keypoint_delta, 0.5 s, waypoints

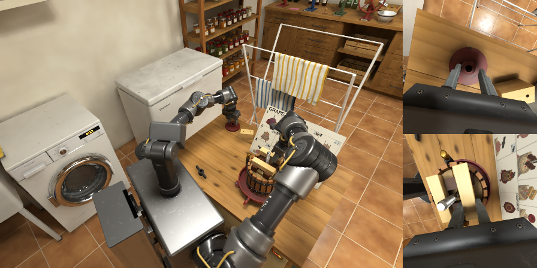R 294 811 697, -15 98 14, 69 0 72, 27. L 150 997 1187, 16 97 20, 80 0 -60, 41. Base. Camera 1825, -4 68 73, 100 6 0

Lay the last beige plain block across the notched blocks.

R501504493515500522478500483 L500500500 B500500500
